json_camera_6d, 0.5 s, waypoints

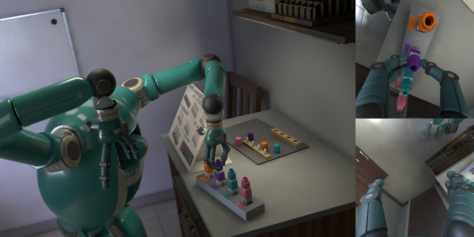R -151 130 1045, 15 92 37, 37 -40 84, 126, tips 0 -75 146, 12 74 147, -12 74 147. L 150 166 1447, 13 92 37, 73 -34 60, 21, tips 0 19 145, 12 -19 146, -12 -18 146. Base. Camera 832, -14 -92 -37
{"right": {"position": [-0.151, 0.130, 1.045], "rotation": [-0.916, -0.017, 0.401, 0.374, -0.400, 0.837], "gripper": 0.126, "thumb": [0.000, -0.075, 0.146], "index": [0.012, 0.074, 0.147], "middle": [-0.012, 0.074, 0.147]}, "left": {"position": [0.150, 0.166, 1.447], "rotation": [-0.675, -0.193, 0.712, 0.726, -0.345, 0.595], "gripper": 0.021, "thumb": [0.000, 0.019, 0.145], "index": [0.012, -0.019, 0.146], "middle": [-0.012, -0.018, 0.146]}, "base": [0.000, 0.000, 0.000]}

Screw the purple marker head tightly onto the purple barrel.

{"right": {"position": [-0.151, 0.130, 1.045], "rotation": [-0.916, -0.017, 0.401, 0.374, -0.400, 0.837], "gripper": 0.126, "thumb": [0.000, -0.075, 0.146], "index": [0.012, 0.074, 0.147], "middle": [-0.012, 0.074, 0.147]}, "left": {"position": [0.149, 0.168, 1.447], "rotation": [-0.184, -0.344, 0.921, 0.974, -0.190, 0.123], "gripper": 0.005, "thumb": [0.000, 0.011, 0.142], "index": [0.012, -0.012, 0.144], "middle": [-0.012, -0.013, 0.144]}, "base": [0.000, 0.000, 0.000]}
